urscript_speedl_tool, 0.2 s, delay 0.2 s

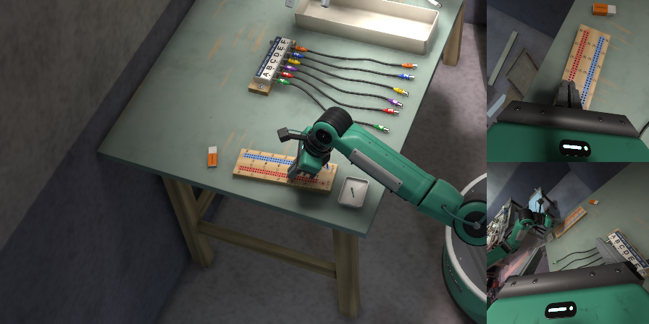R -31 1381 1489, -28 54 -79, -73 42 55, 110. L -98 1603 1142, -50 86 7, 13 0 99, 3. Camera 1649, -11 80 59, 99 14 0

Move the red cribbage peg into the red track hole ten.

speedl(in_tool([0.000, 0.000, -0.001, 0.00, 0.00, 0.00]), a=5) # right
rq_move(0) # right
speedl(in_tool([-0.008, 0.000, 0.013, 0.00, 0.00, 0.00]), a=5) # left
rq_move(255) # left
